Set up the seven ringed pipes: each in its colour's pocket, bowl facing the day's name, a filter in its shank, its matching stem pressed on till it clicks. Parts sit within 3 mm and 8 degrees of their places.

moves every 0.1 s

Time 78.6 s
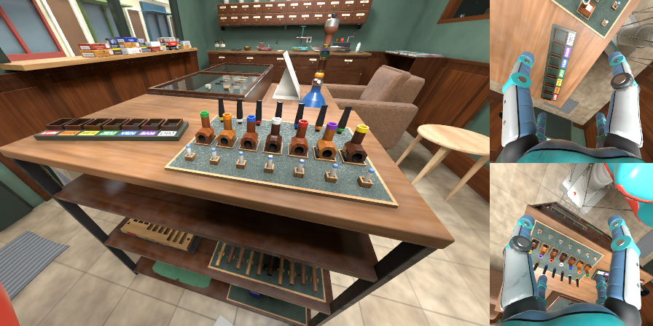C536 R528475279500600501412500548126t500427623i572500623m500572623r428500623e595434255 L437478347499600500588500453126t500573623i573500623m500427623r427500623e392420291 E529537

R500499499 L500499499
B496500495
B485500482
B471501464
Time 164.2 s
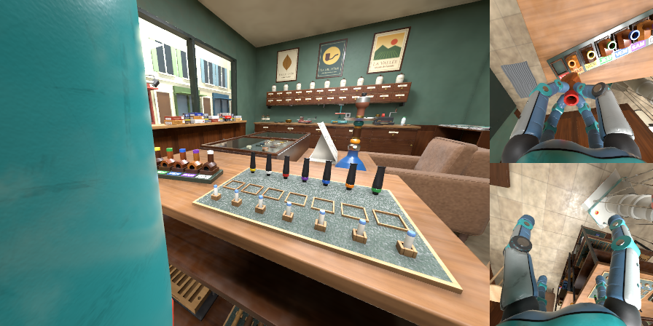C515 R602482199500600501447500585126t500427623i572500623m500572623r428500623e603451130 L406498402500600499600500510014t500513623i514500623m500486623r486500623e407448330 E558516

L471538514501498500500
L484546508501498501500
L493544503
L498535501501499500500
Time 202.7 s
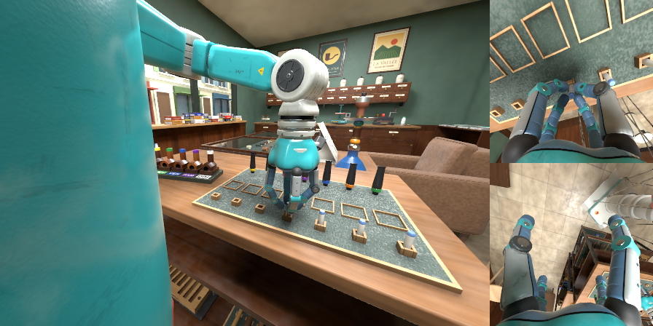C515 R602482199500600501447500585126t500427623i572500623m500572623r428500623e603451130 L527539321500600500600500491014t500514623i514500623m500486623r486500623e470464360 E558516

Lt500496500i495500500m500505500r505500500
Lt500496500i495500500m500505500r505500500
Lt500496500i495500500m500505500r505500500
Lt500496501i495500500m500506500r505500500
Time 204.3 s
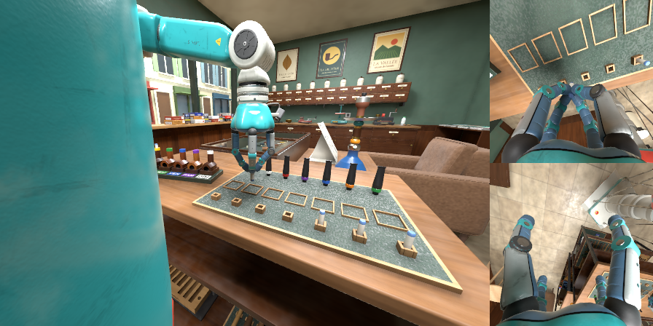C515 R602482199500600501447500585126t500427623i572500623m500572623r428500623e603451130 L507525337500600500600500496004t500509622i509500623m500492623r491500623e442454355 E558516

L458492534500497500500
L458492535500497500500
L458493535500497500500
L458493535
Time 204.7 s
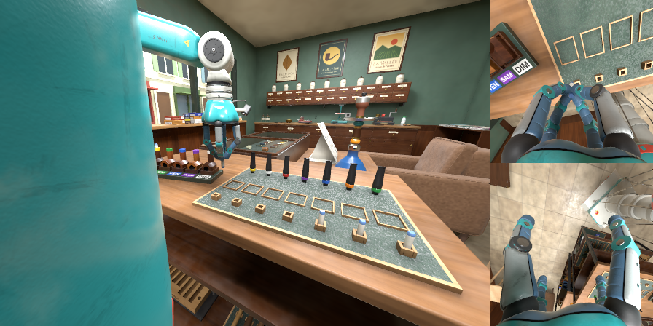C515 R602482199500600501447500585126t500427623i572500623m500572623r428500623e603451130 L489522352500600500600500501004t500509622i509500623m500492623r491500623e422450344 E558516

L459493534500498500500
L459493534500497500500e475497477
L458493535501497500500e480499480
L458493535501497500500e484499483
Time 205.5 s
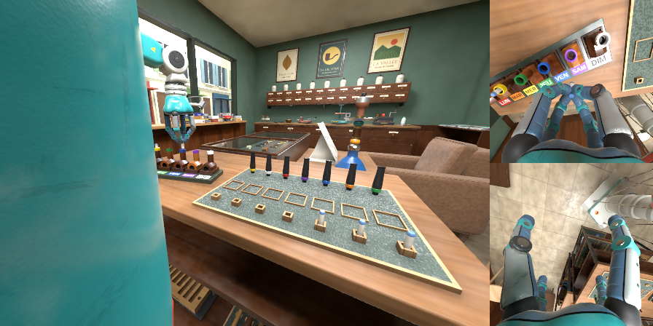C515 R602482199500600501447500585126t500427623i572500623m500572623r428500623e603451130 L453517382500600500600500509004t500509622i509500623m500492623r491500623e406447329 E558516

L458495534501497500500
L460497533
L469501526500498500500
L479504518
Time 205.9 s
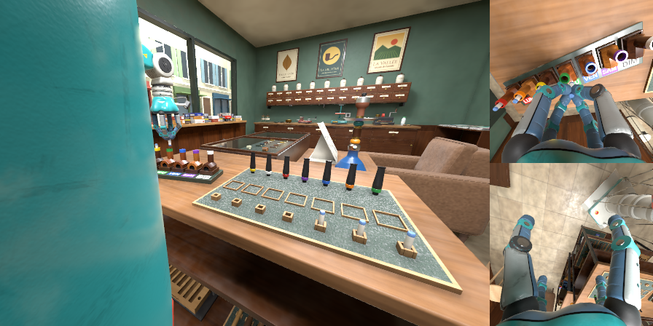C515 R602482199500600501447500585126t500427623i572500623m500572623r428500623e603451130 L438517394500600500599500513004t500509622i509500623m500492623r491500623e407447330 E558516

L489503509
hold
hold
hold
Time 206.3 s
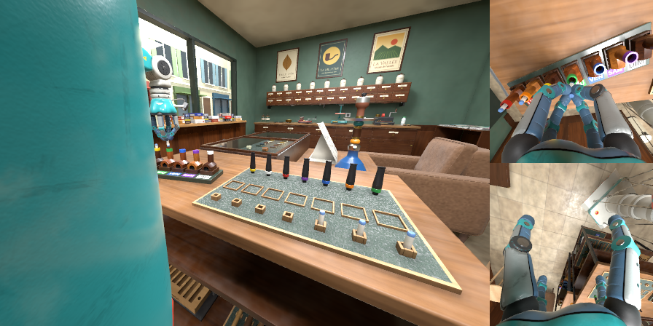C515 R602482199500600501447500585126t500427623i572500623m500572623r428500623e603451130 L436517396500600500599500513004t500509622i509500623m500492623r491500623e407448331 E558516

L501501500501503500500
L501504500502506500500
L501506500502505500500
L500506500
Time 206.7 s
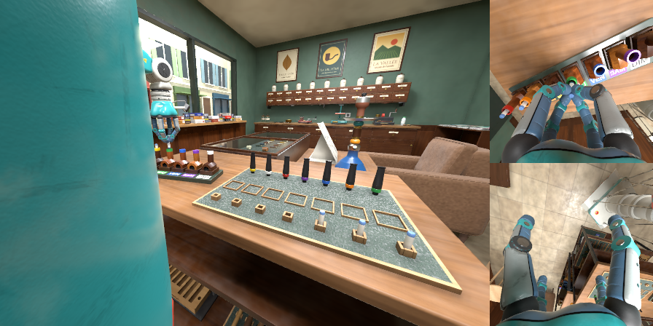C515 R602482199500600501447500585126t500427623i572500623m500572623r428500623e603451130 L437519396500600502600500507004t500509622i509500623m500492623r491500623e407448331 E558516

L500506500
L500506500
L500505500
L499504500
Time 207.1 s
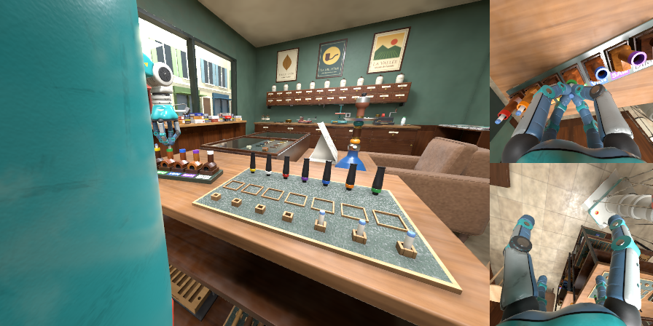C515 R602482199500600501447500585126t500427623i572500623m500572623r428500623e603451130 L437522396500600502600500507004t500509622i509500623m500492623r491500623e408448331 E558516

L499502499
hold
hold
hold
L500502500i493501497r508501496
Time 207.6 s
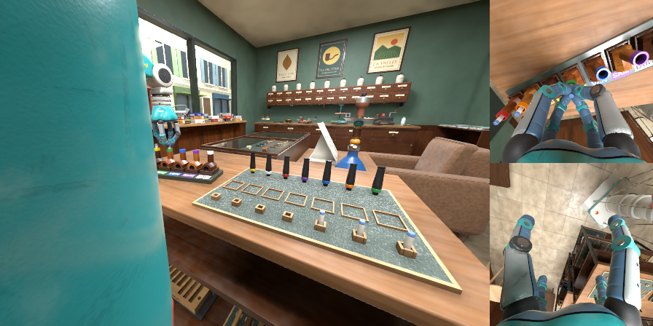C515 R602482199500600501447500585126t500427623i572500623m500572623r428500623e603451130 L437523396500600502600500507004t500509622i509500623m500492623r491500623e408448332 E558516

L499505500t500497499i495501498m500506497r506501497e500504502
Lt500499499i498500499m500502499r502500499
L500500500t500501500i501500500m500499500r499500500
Lt500502500i502500500m500498500r498500500
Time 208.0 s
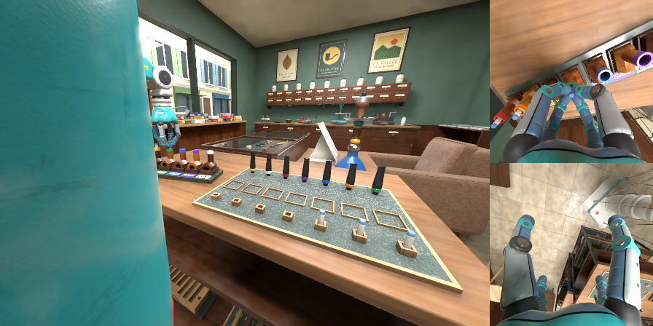C515 R602482199500600501447500585126t500427623i572500623m500572623r428500623e603451130 L437524396500600502600500507006t500510623i510500623m500491624r490500623e408449332 E558516

Lt500503500i503500500m500497500r497500500
Lt500504500i503500500m500496500r496500500
Lt500502500i503500500m500495500r496500500
Lt500501500
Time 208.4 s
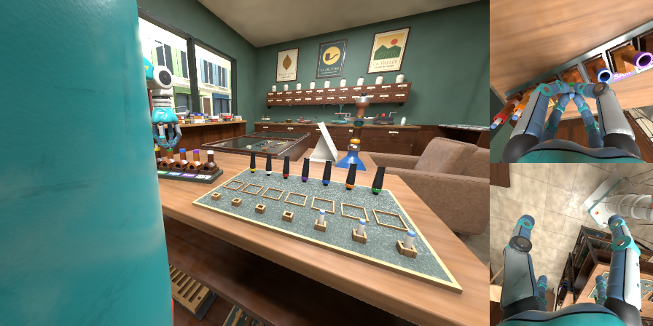C515 R602482199500600501447500585126t500427623i572500623m500572623r428500623e603451130 L437524396500600502600500507014t500514623i513500623m500487623r487500623e408449332 E558516

L499497500t500501500i502500500r498500500
L499490500
L501482498t500502501i503500500m500498500r498500500
L512478489499501501500r498500500
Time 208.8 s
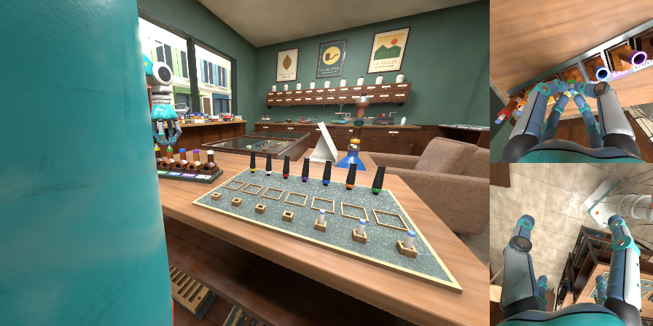C515 R602482199500600501447500585126t500427623i572500623m500572623r428500623e603451130 L437521396500600502600500507017t500515623i515500623m500484623r485500623e407448331 E558516

L525480479t500502500
L535488472500502500500t500501500
L540495467e497500497
L542501465499502500500e500502502
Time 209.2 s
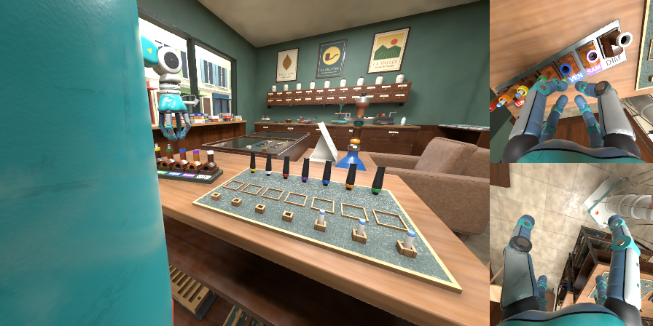C515 R602482199500600501447500585126t500427623i572500623m500572623r428500623e603451130 L451516385500600502600500504020t500517623i517500623m500483623r484500623e406447329 E558516

L542503465499502500500e505501506
L543504466e507501509
L543504465500502500500
L542504465
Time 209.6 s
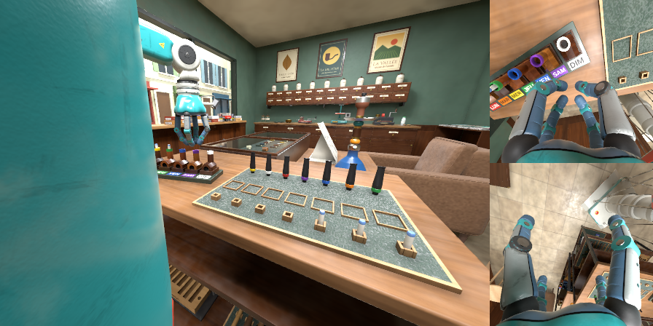C515 R602482199500600501447500585126t500427623i572500623m500572623r428500623e603451130 L470517370499600502600501502020t500517623i517500623m500483623r483500623e409448333 E558516

L541505466499502500500
L543504466
L543504466499502499500
L542504465
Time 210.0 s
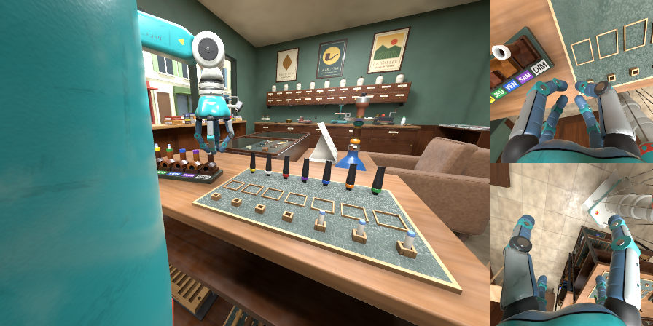C515 R602482199500600501447500585126t500427623i572500623m500572623r428500623e603451130 L488520355500600501600500499020t500517623i517500623m500483623r483500623e419449342 E558516

L542504465500502500500
L542504465500502500500
L542504466499502500500
L542504466e553508521
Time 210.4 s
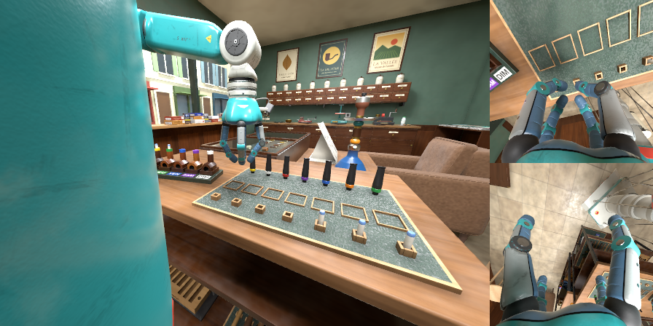C515 R602482199500600501447500585126t500427623i572500623m500572623r428500623e603451130 L507522340500600501600500496020t500517623i517500623m500483623r483500623e437453353 E558516

L542504466500502500500e559506516
L542504465
L542504465500502500500
L542505466
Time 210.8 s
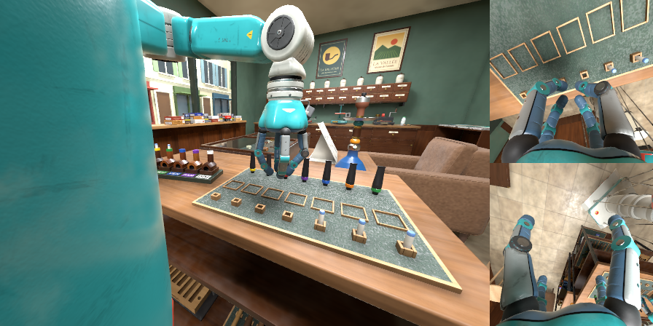C515 R602482199500600501447500585126t500427623i572500623m500572623r428500623e603451130 L525524325499600501600501493020t500517623i517500623m500483623r483500623e463456359 E558516

L540507468499502499500
L531509475
L520509483500501499500
L509506491
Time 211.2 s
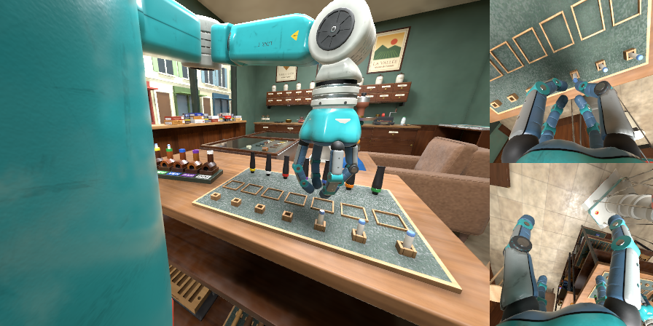C515 R602482199500600501447500585126t500427623i572500623m500572623r428500623e603451130 L539528314500600500600500491020t500517623i517500623m500483623r483500623e482461357 E558516

hold
L499499499500500500500
hold
L499500500
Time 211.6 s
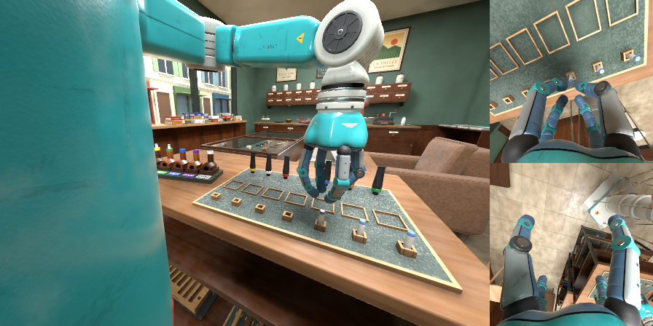C515 R602482199500600501447500585126t500427623i572500623m500572623r428500623e603451130 L540529314500600500600500491020t500517623i517500623m500483623r483500623e484461357 E558516

L499505500
L499511500
L500516499
L500518500
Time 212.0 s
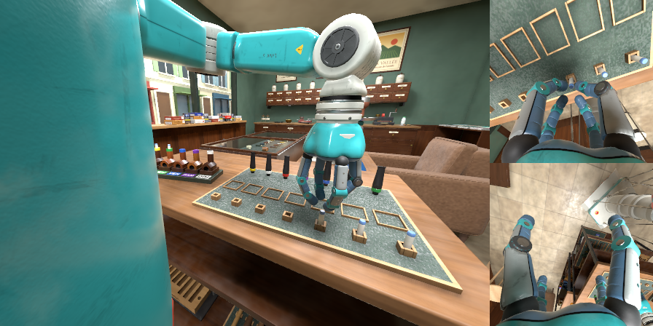C515 R602482199500600501447500585126t500427623i572500623m500572623r428500623e603451130 L540534314500600500600500491020t500517623i517500623m500483623r483500623e485464357 E558516

L499515500e504506499
L499510500
hold
hold
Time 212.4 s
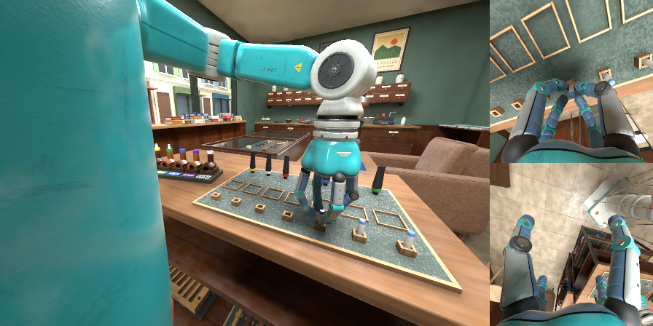C515 R602482199500600501447500585126t500427623i572500623m500572623r428500623e603451130 L540539314500600500600500491020t500517623i517500623m500483623r483500623e485466357 E558516

L499499499
Lt500495500i495500500m500506500r505500500
hold
Lt500495500i495500500r505500500
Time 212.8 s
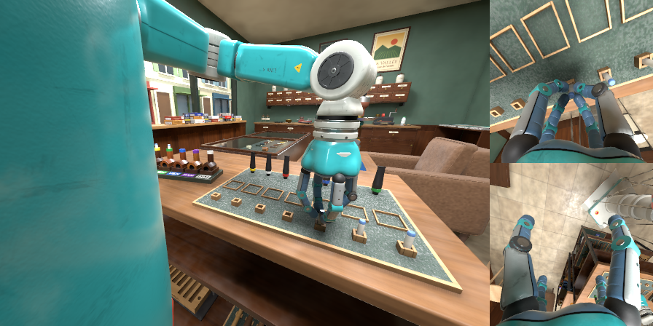C515 R602482199500600501447500585126t500427623i572500623m500572623r428500623e603451130 L540539314500600500600500491012t500513623i513500623m500487624r487500623e485466357 E558516

Lt500495500i495500500m500506500r506500500
Lt500495500i495500500m500506500r506500500
Lt500495500i495500500m500506500r506500500
Lt500500499i494500499m500501499r502500499
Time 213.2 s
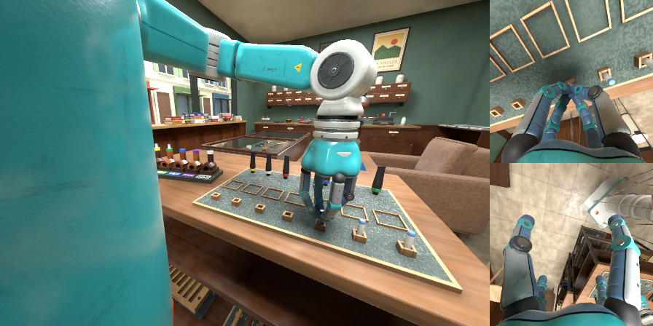C515 R602482199500600501447500585126t500427623i572500623m500572623r428500623e603451130 L540539314500600500600500491005t500509624i510500624m500490625r490500625e485466357 E558516

L500499500t500496497i495500497m500507496r506500496
Lt500493495i491500494m500512493r511500493
Lt500493497i493500495m500510495r510500495
L499493500t500495498i494500497m500508496r507500497
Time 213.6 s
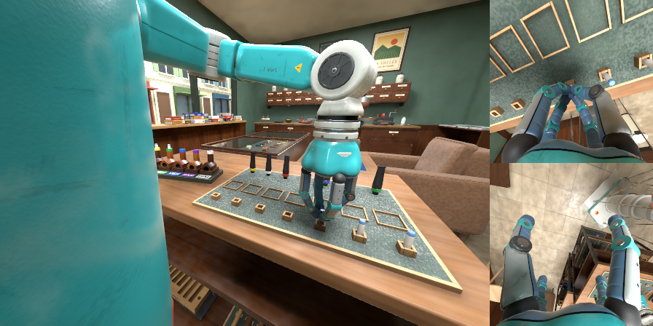C515 R602482199500600501447500585126t500427623i572500623m500572623r428500623e603451130 L540539314500600500600500491004t500509623i509500623m500491624r491500624e485466357 E558516

L499483500
L494474505
L483472514500499500500
L471475523500497500500
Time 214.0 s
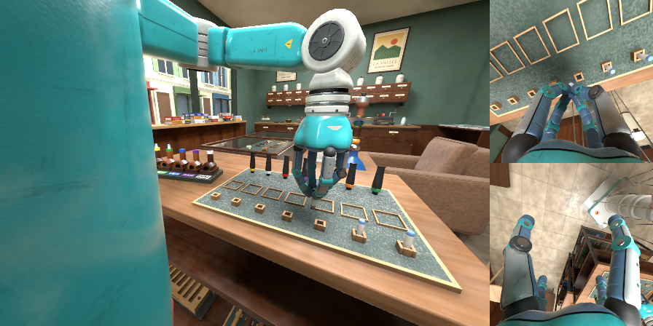C515 R602482199500600501447500585126t500427623i572500623m500572623r428500623e602451130 L535529318500600500600500492004t500509623i509500623m500491624r491500624e479461358 E558516

L463482531500497500500
L460488534500497500500
L458491535500497500500
L458492536500497500500
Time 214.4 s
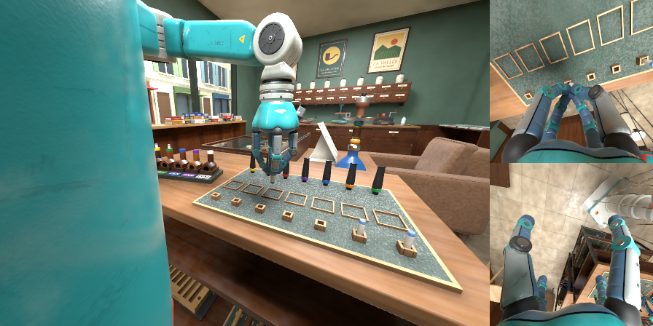C515 R602482199500600501447500585126t500427623i572500623m500572623r428500623e603451130 L518524333500600500600500497004t500509623i509500623m500491624r491500624e455456358 E558516

L458493536500497500500
L459493536
L459493536500498501500
L459492536500497500500
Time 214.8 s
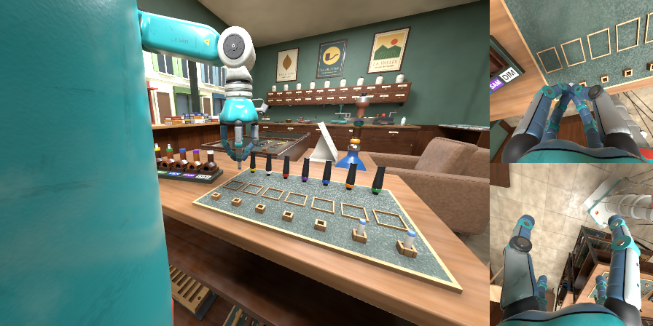C515 R602482199500600501447500585126t500427623i572500623m500572623r428500623e603451130 L500522348500600500600500501004t500509623i509500623m500491624r491500624e432452351 E558516

L458492535500496500500
L458493536
L459493536500497500500e473496479
L459493536501497500500
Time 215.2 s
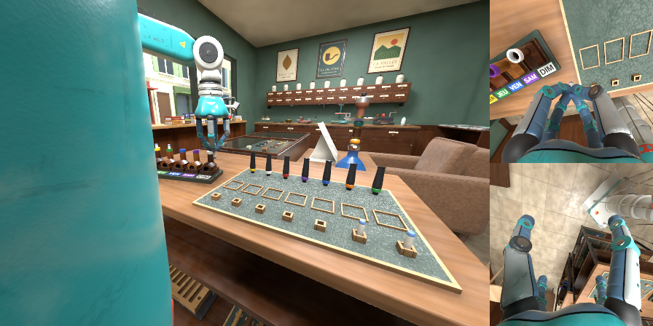C515 R602482199500600501447500585126t500427623i572500623m500572623r428500623e603451130 L482519364501600500600500506004t500509623i509500623m500491624r491500624e417449341 E558516

L459493536501497500500
L458493536500497501500
L458493536500497501500
L458494536500497500500
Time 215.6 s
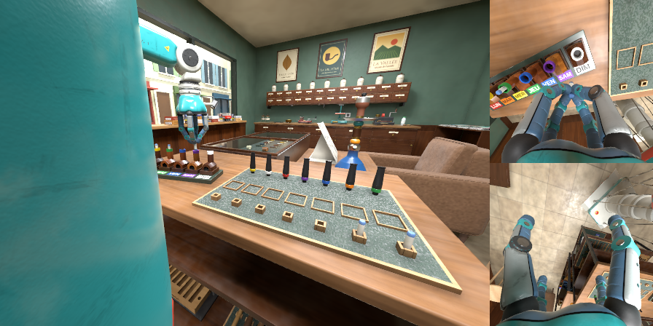C515 R602482199500600501447500585126t500427623i572500623m500572623r428500623e603451130 L464517379500600500600500510004t500509623i509500623m500491624r491500624e411447334 E558516

L459495536501498500500
L464498531501498500500e498503499
L473503523500498500500r508501496
L485503514i493501496
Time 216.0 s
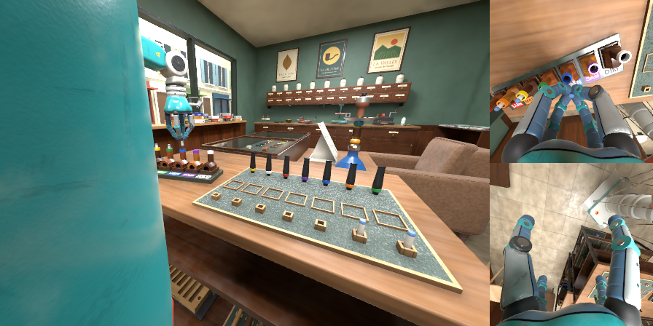C515 R602482199500600501447500585126t500427623i572500623m500572623r428500623e603451130 L451517391500600500599500513004t500509623i509500623m500491624r491500624e410448333 E558516

L493501506i493501496
Li493501496
hold
hold
L501502500501503500500
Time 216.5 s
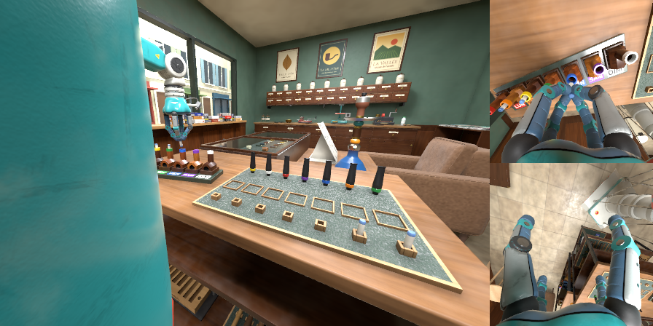C515 R602482199500600501447500585126t500427623i572500623m500572623r428500623e603451130 L450517392500600500599500513004t500509623i509500623m500491624r491500624e410448333 E558516

L501505500500506500500
L501506500500505500500
L500506501
L499506500
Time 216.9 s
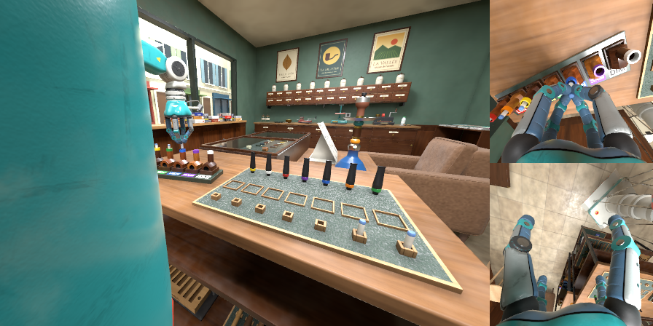C515 R602482199500600501447500585126t500427623i572500623m500572623r428500623e603451130 L450520392500600500600500507004t500509623i509500623m500491624r491500624e410448334 E558516

L499505500
L500505500
L500505500
hold
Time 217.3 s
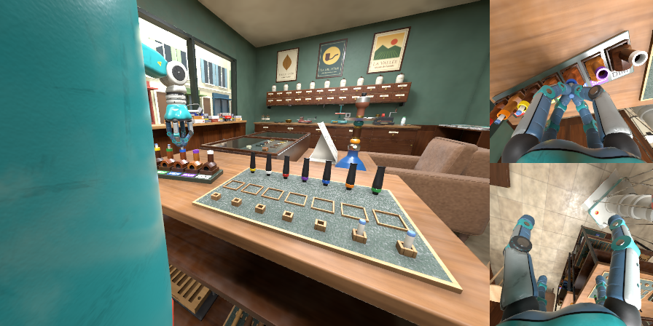C515 R602482199500600501447500585126t500427623i572500623m500572623r428500623e603451130 L450522393500600500600500507004t500509623i509500623m500491624r491500624e411448335 E558516

L500500499t500494497i493501497m499508496r509501495
hold
hold
L500502500i493501496m499509496r509501495
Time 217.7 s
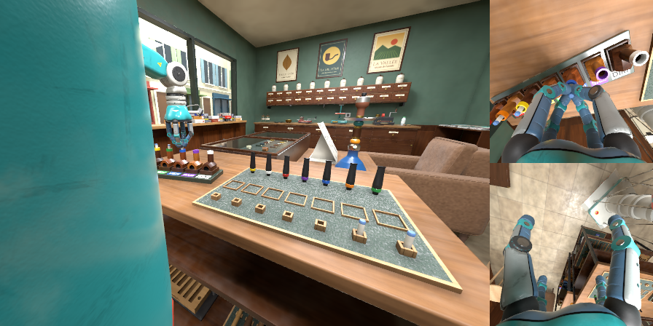C515 R602482199500600501447500585126t500427623i572500623m500572623r428500623e603451130 L450523392500600500600500507004t500509623i509500623m500491624r491500624e411448335 E558516

L500504500t500496498i494501497m499507497r507501497
L499503500t500499499i498500499m500502499r502500499
Lt500501500i501500500m500499500r499500500
Lt500502500i502500500m500498500r498500500
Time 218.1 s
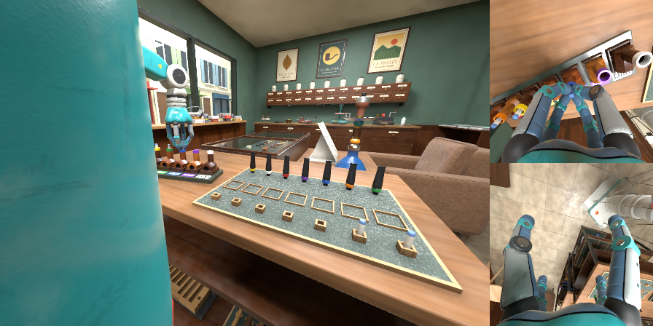C515 R602482199500600501447500585126t500427623i572500623m500572623r428500623e603451130 L450524392500600500600500507006t500510623i510500624m500490624r490500624e411448335 E558516

Lt500503500i503500500m500497500r497500500
Lt500504500i505500500m500496500r496500500
Lt500504500m500494499r495500499
Lm500496499
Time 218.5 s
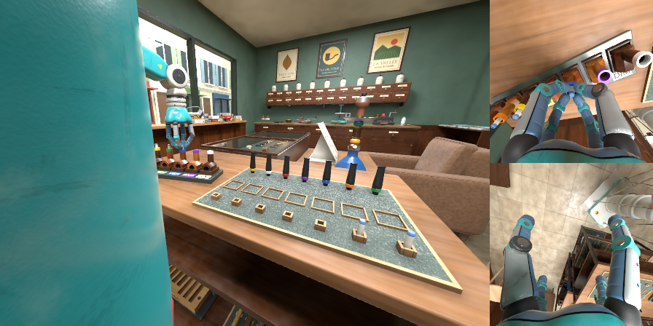C515 R602482199500600501447500585126t500427623i572500623m500572623r428500623e603451130 L450524392500600500600500507014t500514624i514500623m500487624r487500624e411448335 E558516

hold
L500499500r499500500
L500498500
L500490499
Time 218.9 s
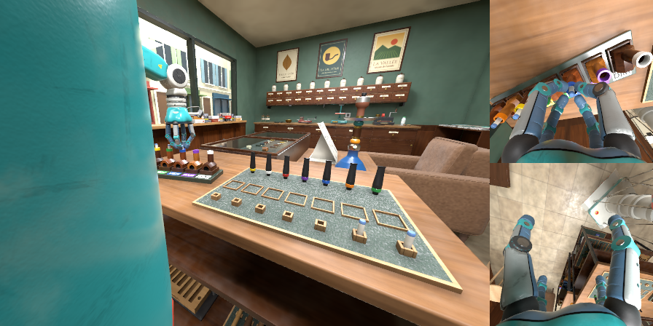C515 R602482199500600501447500585126t500427623i572500623m500572623r428500623e603451130 L450524392500600500600500507017t500515623i515500624m500484623r484500623e411448335 E558516

L502481498t500502500i501500500m500499500r499500500
L512478489500501500500
L524480479
L534488470499502500500
